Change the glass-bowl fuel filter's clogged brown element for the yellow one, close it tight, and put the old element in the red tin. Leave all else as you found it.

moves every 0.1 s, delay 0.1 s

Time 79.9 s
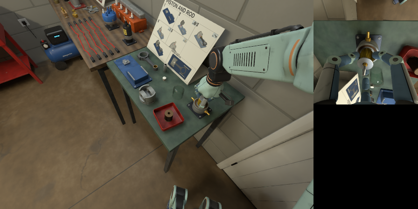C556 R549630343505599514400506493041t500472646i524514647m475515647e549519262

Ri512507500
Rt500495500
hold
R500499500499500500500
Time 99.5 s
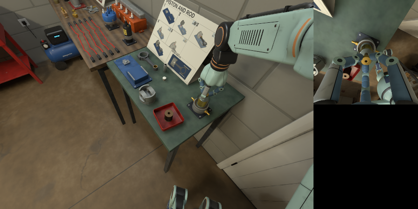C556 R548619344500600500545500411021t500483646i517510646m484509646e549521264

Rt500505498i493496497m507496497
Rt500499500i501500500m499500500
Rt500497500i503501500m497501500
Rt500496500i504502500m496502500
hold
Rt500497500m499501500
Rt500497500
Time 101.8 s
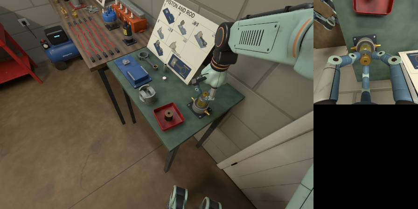C556 R548619344500600500485500599032t500476646i521512646m479512647e550521264

R500499500500445499500
R500500500500445499500
R500500500500444500500
R500500500500445500500
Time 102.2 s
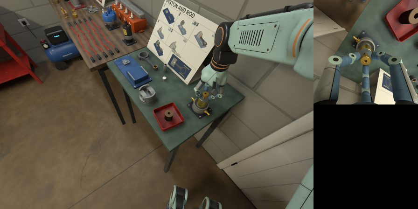C556 R548619344500600500417500556032t500476646i521512646m479512647e550521264

R500500500500445500500
R500500500500445500500
R500500500500445500500
R500499500500444500500
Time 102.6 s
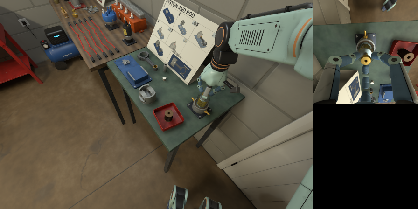C556 R548619344500600500403500476032t500476646i521512646m479512647e550521264

R500499500500445499500
R500500500500444499500
R500500500500448500500
R500500500500468500500
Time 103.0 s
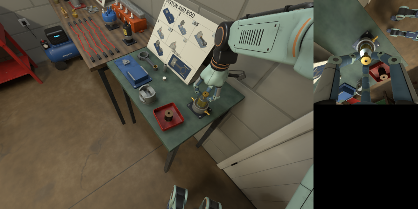C556 R548619344500600500450500413032t500476646i521512646m479512647e550521264

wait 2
R500500500500500500500
hold
Rt500504500i496498500m505497500
hold
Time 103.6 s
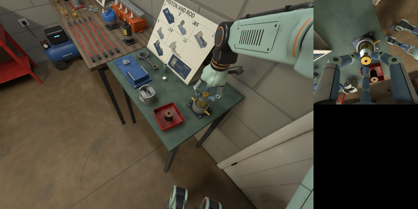C556 R548619344500600500459500409031t500477646i520511646m480512647e549521264

Rt500504500i496498500m505497500
Rt500504500i496498500m505497500
Rt500504500i499500500m501500499
Rt500503499i495497498m506497497
Rt500510495i485491492m516491491
Rt500518490i476486484m525486484
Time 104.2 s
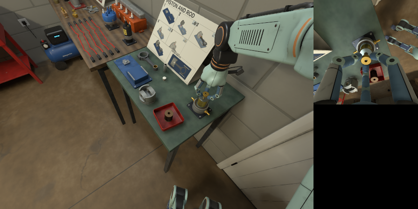C556 R548619344500600500459500409022t500481647i517510647m484510647e549521264

R500500500500504500500t500520489i474485482m527484482
R500500500500523500500m526485482
R500499500500543500500i475486483
R501499500500552500500t500516491i477488486m522486485
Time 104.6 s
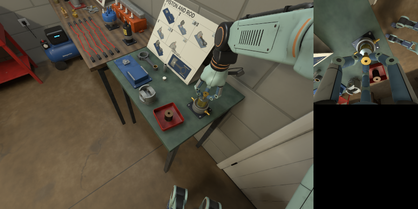C556 R552617342500600500439500421019t500483646i516508646m486509646e553519262

R501499500500554500500t500518490i475488484m523485484
R500499500500556500500t500519490i474487484m525484483
R500499500500555500500i474487483
R500499499500555500500
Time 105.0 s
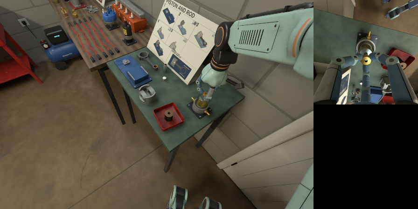C556 R552617342500600500400500490019t500483646i516508646m486509646e553519263

R500500499501556500500
R500499500501556500500
R500499500500555501500
R500500500500555501500
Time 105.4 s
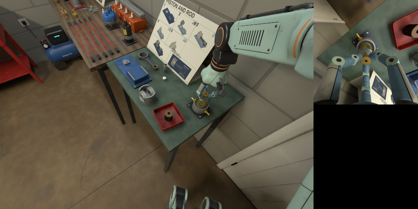C556 R552617342500600500426500567019t500483646i516508646m486509646e553519262

R499499500500556500500i473488483m524484483
R499499500500555500500
R499500500500555500500
R500499500500556500500
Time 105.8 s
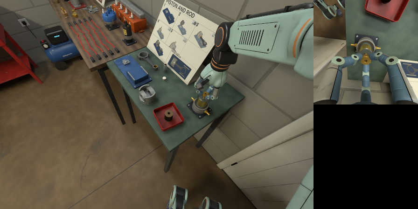C556 R548619344500600500500500600019t500483646i516508646m485508646e549521264

R500499500500556501500
R500500500501555501500
R500499501500554500500
R499499501500555500500
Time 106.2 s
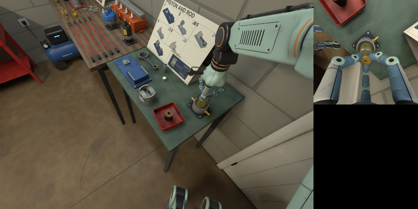C556 R548619344500600500574500567019t500483646i516509646m485508646e550521264

R500500501500555500500
R500499500500556500500
R500499501500555500500
R500500501501556500500
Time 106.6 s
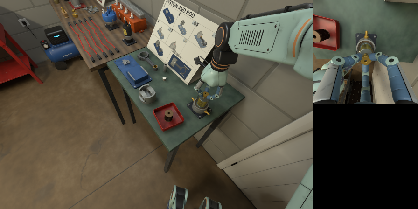C556 R548619344500600500600500491019t500483646i515509646m485508646e550521264

R500499500501555500500
R500499500500556500500
R500500501500551500500
R500499500500532500500
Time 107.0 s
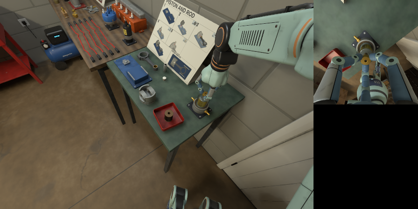C556 R548619344500600500560500420019t500483646i515509646m485508646e550521264

R500499500
hold
R500499500500500500500
Rt500515493i480490489m520488488
Rt500505498i493496497m507496497
Rt500499500i501500500m499500500
Rt500497500i502502500m497501500
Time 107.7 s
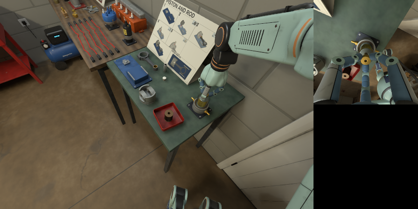C556 R548619344500600500545500411021t500481646i517509647m484509647e550521264

Rt500496500i503502500m497502500
hold
Rt500499500
Rt500499500m498501500
R500501500500496500500t500499500i501501500
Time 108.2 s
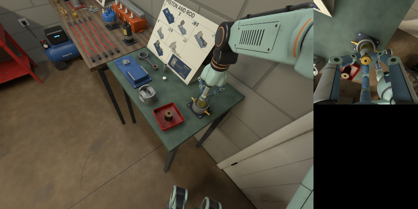C556 R548619344500600500545500411028t500478646i519511647m481511647e550521264

R500501500500477500500
R500500500500457500500t500499500m499501500
R500500500500447500500
R500500500500446500500
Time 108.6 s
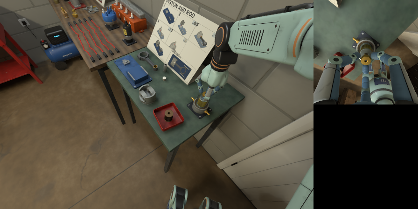C556 R548619344500600500578500438031t500477646i520512647m480512647e550521264

R500500500500444500500
R500500500500445500500
R500500500500446500500
R500500500500445500500
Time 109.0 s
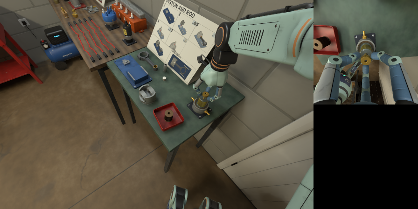C556 R548619344500600500599500516031t500477646i520512647m479512647e550521264

R500500500500444500500
R501500500500445500500
R501500500500446500500
R500500500500444500500
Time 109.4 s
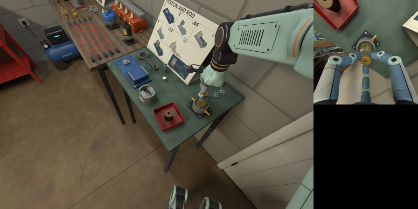C556 R548619344500600500555500584031t500477646i520512647m479512647e550521264

R500500500500445500500
R500500500500445500500
R500500500500446500500
R500500500500445500500
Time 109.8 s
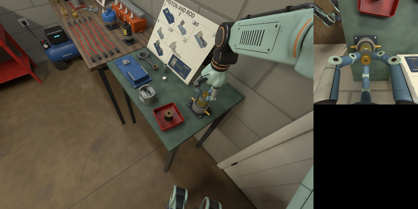C556 R548619344500600500475500597031t500477646i520512647m479512647e550521264

R500500500500445499500
R500500500500444499500
R499500500500445500500
R500500500500445500500
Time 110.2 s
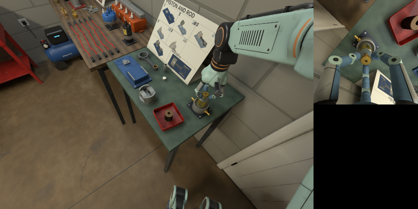C556 R548619344500600500411500546031t500477646i520512647m479512647e550521264

R500500500500445500500
R500500500500446500500
R500500500500445500500
R500500500500445500500
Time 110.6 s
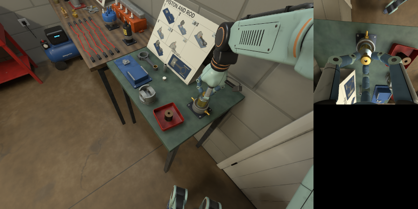C556 R548619344500600500406500466031t500477646i520512647m479512647e550521264

R500500500500446499500
R500500500500449499500
R500500500500468500500
hold
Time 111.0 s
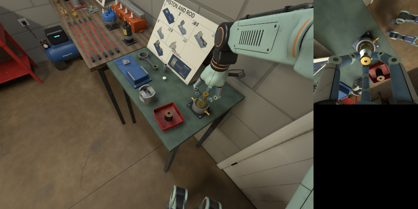C556 R548619344500600500455500411031t500477646i520512647m479512647e550521264

R500500500500498500500
hold
hold
Rt500504500i496497500m505497499
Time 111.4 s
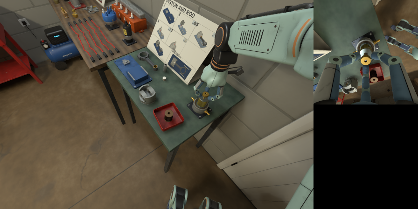C556 R548619344500600500459500409031t500477646i520512647m479512647e549521264

hold
Rt500504500i496497500m505497500
Rt500504500i495497500m504498500
Rt500503499i494497498m505497498
Rt500511494i485491491m515491491
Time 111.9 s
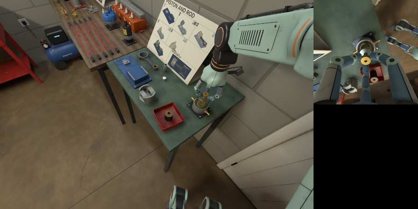C556 R548619344500600500459500409023t500480647i517510647m483510647e550521264

Rt500518490i476486484m523486484
Rt500520489i474485482m525485482
R500499501500504500500i475486483m524486483
R500499501500523500500m524486484
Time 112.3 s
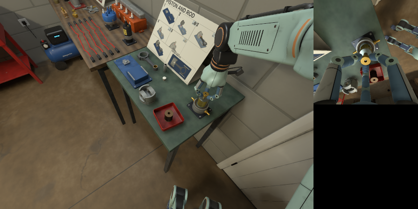C556 R548619344500600500457500410020t500482645i515509646m485509646e550521264

R500499500501544500500i476485483
R500499500501553500500i475486483
R500499500500554500500
R501499500500556501500
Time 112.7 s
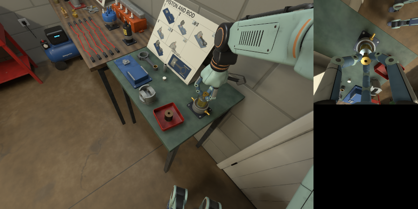C556 R552617342500600500408500461019t500482645i516507646m486510645e553519262

R501499500500555501500i474489483m522484484
R500499500500555500500
R500499500500554500500
R500499500500555500500i473489483m521483484
